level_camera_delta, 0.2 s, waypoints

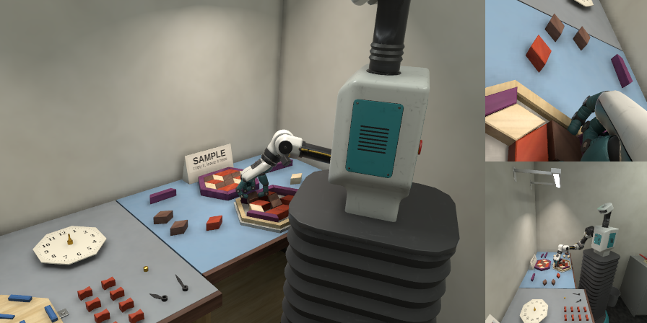R 47 690 1290, 1 100 -1, -99 1 -17, 19, tips 17 23 107, 17 69 108, 7 45 63, -10 42 56, -22 42 51. Base. Camera 730, 1 39 92, 100 -2 0

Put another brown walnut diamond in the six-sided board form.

R500506500500500500485t500505498i500494498m500500500r499500501l500500500 B500500500
